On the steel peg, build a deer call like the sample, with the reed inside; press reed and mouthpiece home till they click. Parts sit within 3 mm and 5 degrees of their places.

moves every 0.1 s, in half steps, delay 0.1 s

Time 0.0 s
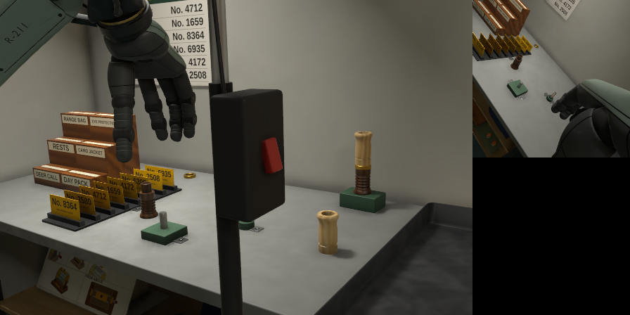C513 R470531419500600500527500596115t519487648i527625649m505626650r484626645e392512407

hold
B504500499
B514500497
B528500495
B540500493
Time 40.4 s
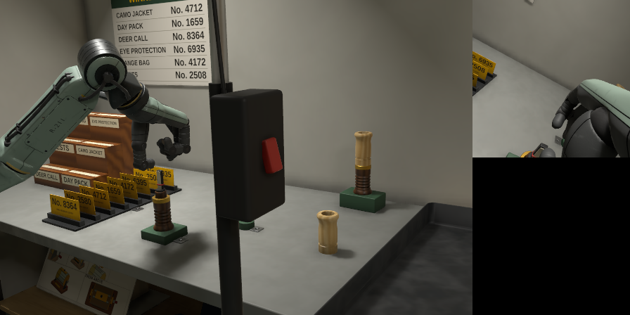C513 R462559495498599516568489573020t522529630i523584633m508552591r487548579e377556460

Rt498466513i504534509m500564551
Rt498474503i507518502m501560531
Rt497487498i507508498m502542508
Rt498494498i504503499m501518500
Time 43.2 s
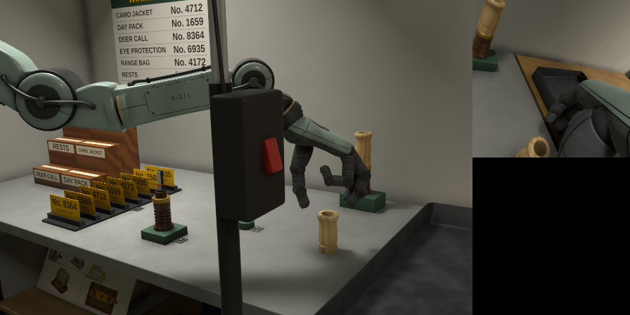C513 R542571468505600500600495504067t519513649i531599650m508599650r487548580e423519461

R500514500t500503500i500498500m500497500
R501530499t500505500i500495500m500495500
R501540499t500505500i500495500m500495500
R500542500t500504500i500495500m500495500
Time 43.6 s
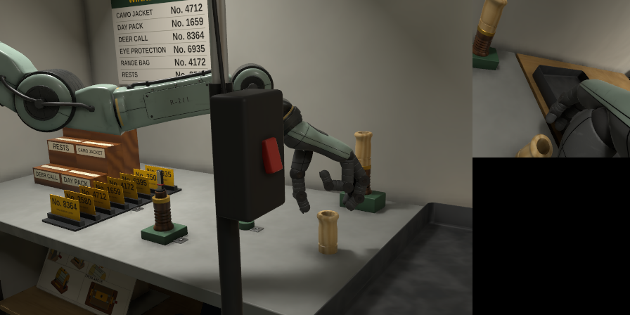C513 R542574468505600500600495504062t519516649i531597650m508597650r487548580e423520461

R499538501t500504500i500495500m500495500
R499528501t500504500i500495500m500495500
R500514500t500504500i500495500m500495500
Rt500504500i500495500m500495500
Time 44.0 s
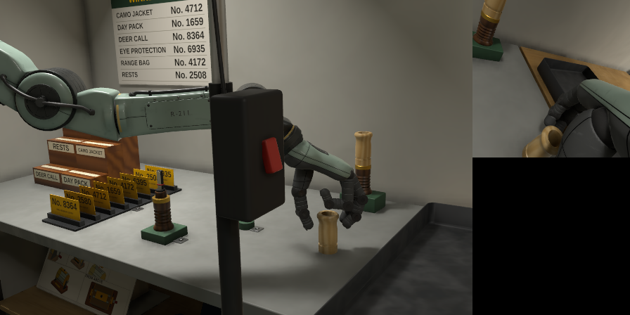C513 R542582468505600500600495504050t519521649i531590650m508590650r487548580e423519461

Rt500504500i500495500m500495500
Rt500504500i500495500m500495500
Rt500504500i500495500m500495500
Rt500504500i500495500m500495500
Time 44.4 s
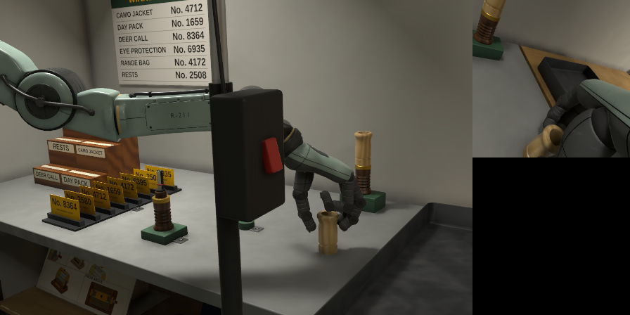C513 R542583468505600500600495504039t520526649i531584650m508584650r487548580e423519461

Rt500504500i500495500m500495500
Rt500505500i500495500m500495500
Rt499500500i500494500m500499500
Rt500508498i500496499m500496498r500500499
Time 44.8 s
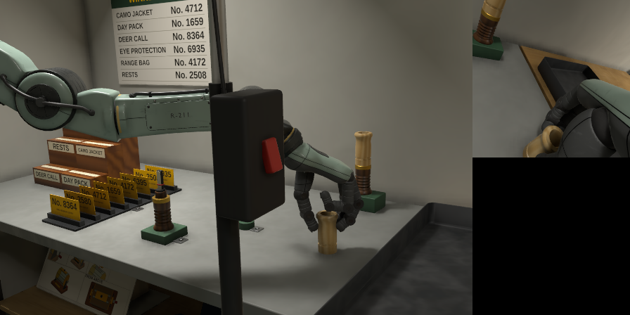C513 R542583468505600500600495504030t520529649i531578650m508578650r487548580e423519461

Rt502525493i498490496m499489495r500500497
Rt503532490i498487495m499486494r500500496
Rr500500496
Rt503530490i498485495m500485494r500500496
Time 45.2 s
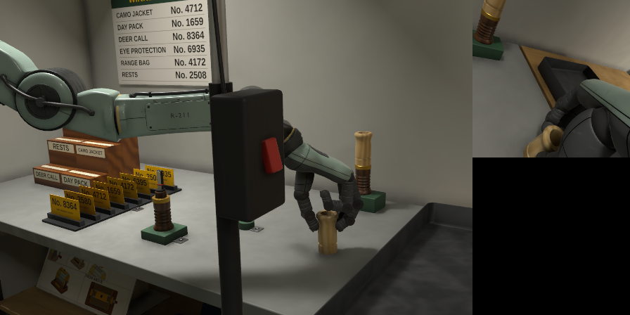C513 R542583468505600500600495504026t520532648i531577650m508577649r487548577e423519461

R499496501t503531490i498484495m500484494r500500497
R496484502r500500497
R492474503t503533489i497484495r500501497
R475470510500498500500t503534488m499484493r500501497
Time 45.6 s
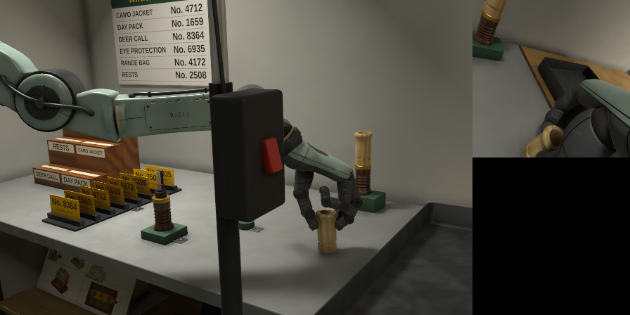C513 R542582468505600500600495504025t520532648i532576650m508577650r487548573e423520461

R457470515i497483494r500501497
R447472520500496500500t503537486i497482493m499482492r500501497
R439470523500494500500t504540484i497480493m499480491
R432468525499494501500r500502499
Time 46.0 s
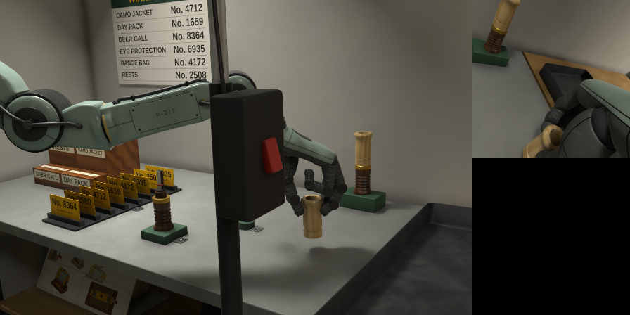C513 R534575471506600500600494506025t520532648i531576650m508577650r487550569e415530462

R425464526500494503500m498480491r500502499
R419458527500492503500
R415452528501490501500
R414450530501490501500
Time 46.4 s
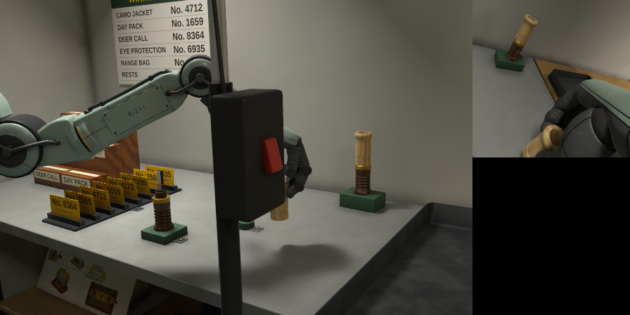C513 R517567477506600500599494511025t520533648i532576650m508577650r487552567e404540464

R414452527500490503500
R414452527499490504500
R414452527500490503500
R412454526500490503500
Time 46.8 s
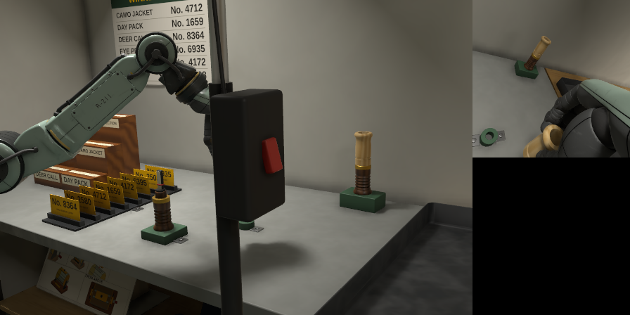C513 R498556483506600501598494518024t520533648i532576650m507577650r487552567e394547465

R409460526500492503500
R409464529500492503500i496479492
R408468530500492503500
R408474530500494503500
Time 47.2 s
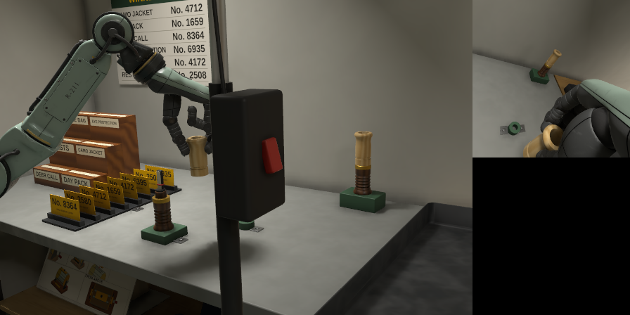C513 R479547489507600501597493524024t520533648i532576650m507577650r487552567e386552467

R422484524500496503500
R443496518
R468502512500498503500
R488504505
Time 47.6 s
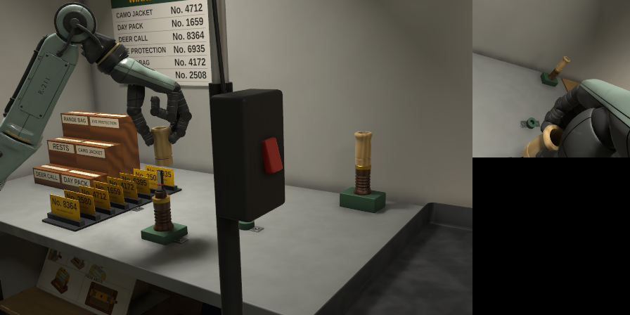C513 R462543494506600502596493526024t520533648i532576650m507577650r487552567e378555469

hold
hold
hold
R500510500500500503500
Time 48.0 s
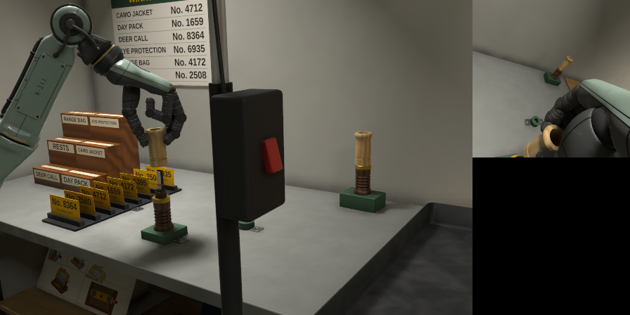C513 R460544495505600502596494527024t520533648i532576650m507577650r487552567e378556469

R501524501
R503540500499500501500
R500550500
R499548501
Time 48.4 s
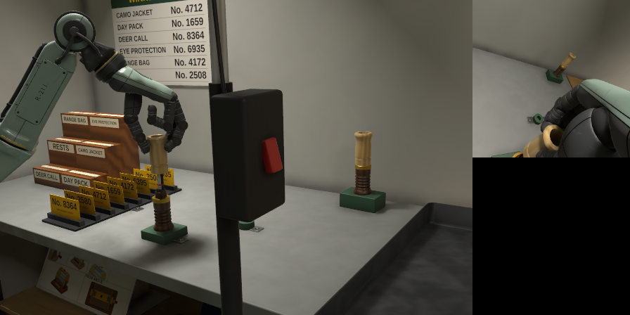C513 R461549495504600501596496527024t520533648i532576650m507577650r487552567e375557468

R500538500
R500526500
R499518499
R500516500
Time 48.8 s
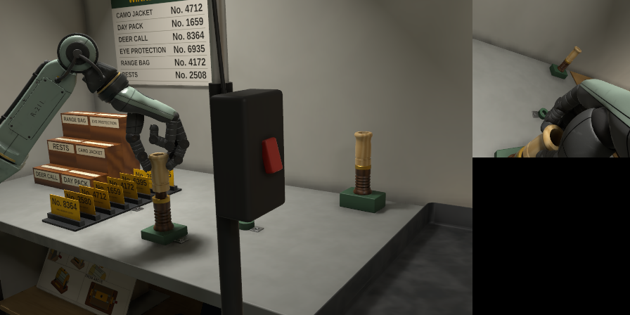C513 R461558495504600501596496527024t520533648i532576650m507577650r487552567e369559467

R500522500
R497532500
R497540500
R497546500
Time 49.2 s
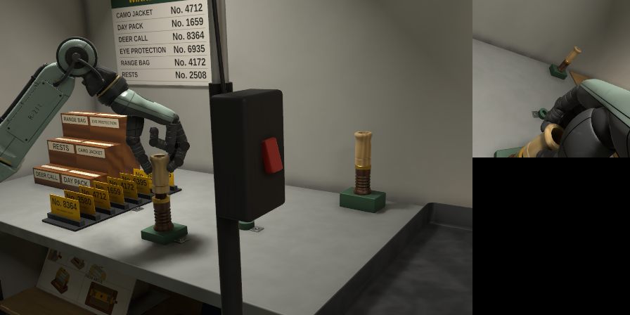C513 R461558495505600501596495527024t520534648i532576650m507577650r487552567e367559467

R494546500
R497528500
R499522499t505540484i496481493
R500512500
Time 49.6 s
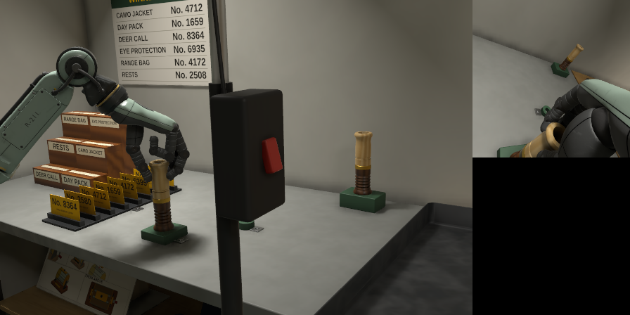C513 R461563495506600501596494527024t519533648i532575649m507577649r487552567e364560466

R500500500
R500490500
R500480500
R499482499
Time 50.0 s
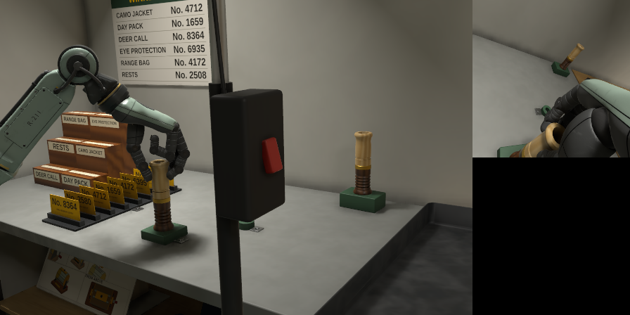C513 R461562495504600501596496527024t519533648i532576650m507577649r487552567e365560466

hold
R500498500
hold
hold
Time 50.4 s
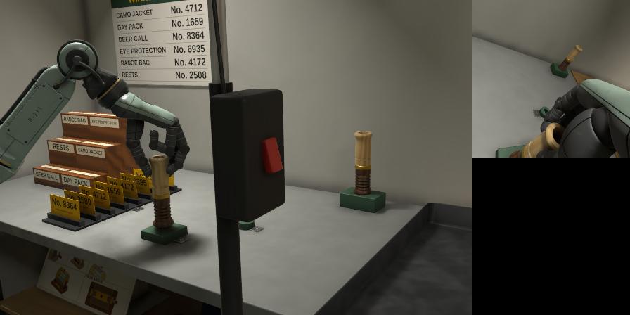C513 R461560495504600501596496527024t519533648i532576650m507577649r487552567e367560467

R497508500
R497516500
R500514500
R500504500
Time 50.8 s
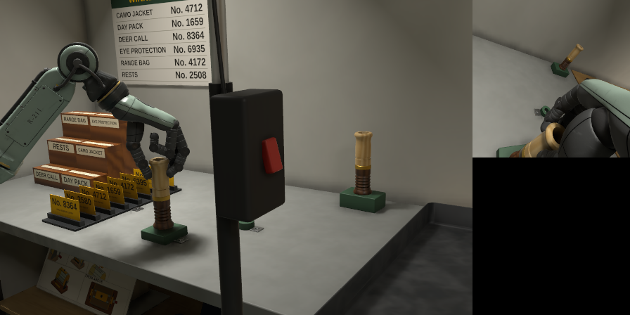C513 R461561495504600501596496527024t519533648i532576650m507577649r487552567e366560466

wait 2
R500500500t502521494i498490497m500490496
R500502500t500499500i500499500m500499500
Ri500501500m500501500
hold
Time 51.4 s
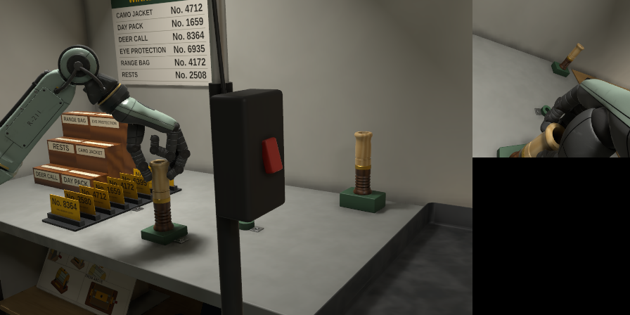C513 R461562495504600501596496527026t519531648i532576650m507577649r487552567e365560466

Rt500501500i500501500m500501500
Rt500500499i500501500m500501500
Rt500496500i500505500m500505500r500500501
R500496500t500493500i499510500m501510500r500498505
R500472500t500491500i499512500m501512500r500499506
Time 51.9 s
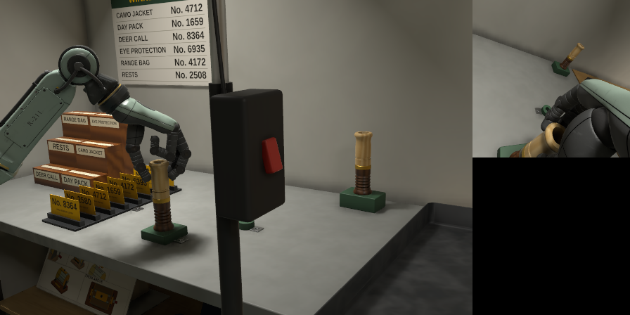C513 R461562495504600501596496527034t519528648i532581650m507582649r487552568e365560466

R499446499t500491500i499511500m501511500r500499506
R498428496t500491500i499510500m501510500r500499506
R497420489501500499500t500491500i500510500m500510500r500498505
R488428465503500494500t501490500i500510500m500510500r500498504
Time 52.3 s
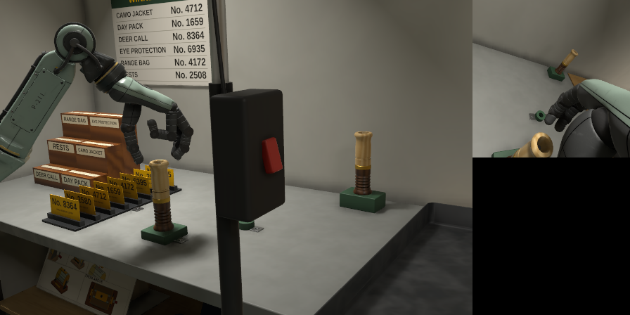C513 R460550494504600501596495527060t519516648i531596650m508596650r487550576e372558468

R480442439502500491500t501489500i500510500m500510500
R472456421502500489500t500490500i500510500m500510500
R472468415504500487500m500506500
R475482429504500490500
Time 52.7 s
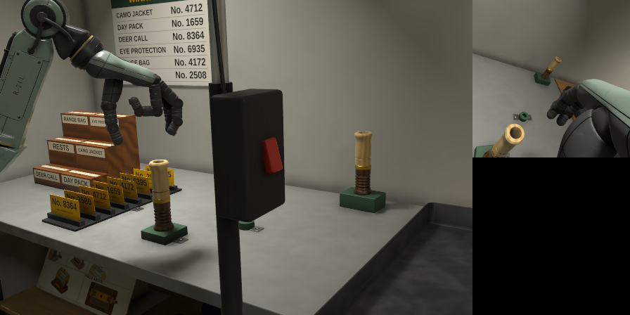C513 R456538480513599504595487527086t519504648i531609650m508610650r487548579e376557464

R482490449501500493500
R490496472
hold
R500500500500500500500
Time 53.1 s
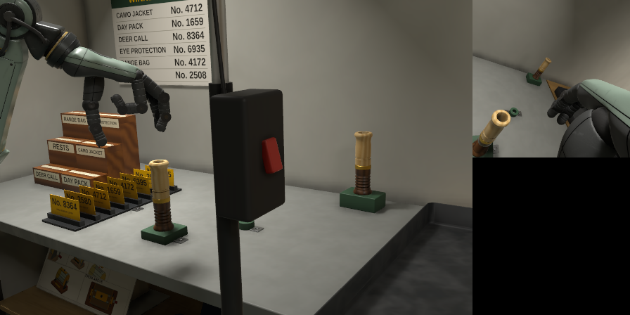C513 R453536471517598505595482527089t519502648i531610650m508611650r487548579e371558458

hold
R500500500
hold
hold
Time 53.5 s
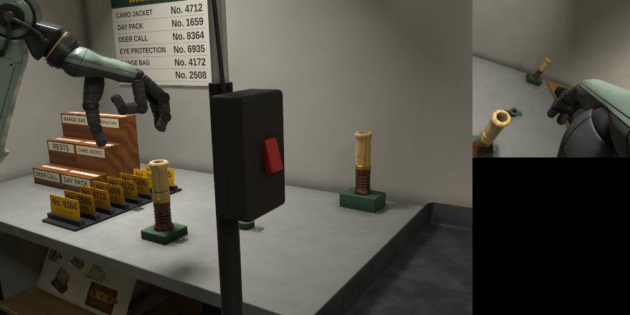C513 R453536471517598505595482527089t519502648i531610650m508611650r487548579e371558458

hold
hold
hold
